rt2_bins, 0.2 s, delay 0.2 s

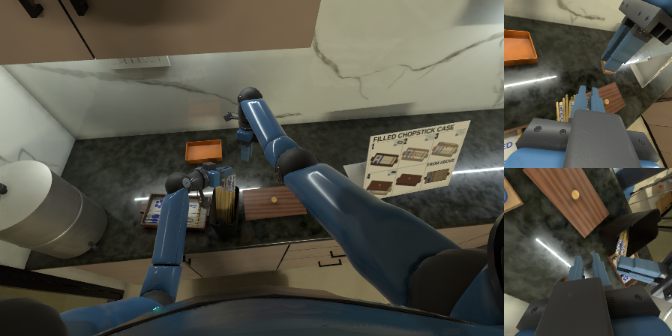R 613 -38 1029, -29 9 -95, -83 46 30, 20. L 560 39 1013, 53 -60 -59, -51 -79 35, 10. Base. Head -6 57. Camera 99 -7 1745, 54 -5 -84, -10 -100 0

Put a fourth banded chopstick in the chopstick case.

0 128 128 128 128 128 128 200 128 128 128 128 128 128 255 128 128 128 128 128
